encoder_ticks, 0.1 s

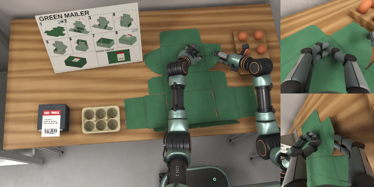R joints 30 -6 81 20 -74 119, 691 -95 58, 56 42 -71, -24 -74 -63, 32, tips 0 -24 145, 12 25 147, -12 24 147. L joints 41 -12 52 26 -52 43, 748 -1 25, 59 -54 -61, -68 -73 -1, 0, tips 0 7 144, 12 -2 146, -12 -2 145. Torso joints 651. Base. Camera 178 330 1322, 29 -3 -96, -12 -99 0
2387,1975,2973,2270,1203,3398,32,0,-24,145,12,25,147,-12,24,147,2509,1911,2637,2348,1459,2532,0,0,7,144,12,-2,146,-12,-2,145,651,0,0,2048

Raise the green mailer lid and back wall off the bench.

2378,1968,2985,2273,1220,3364,26,0,-24,145,12,18,146,-12,20,146,2511,1913,2618,2351,1464,2528,0,0,5,144,12,-1,146,-12,-3,146,650,0,0,2048
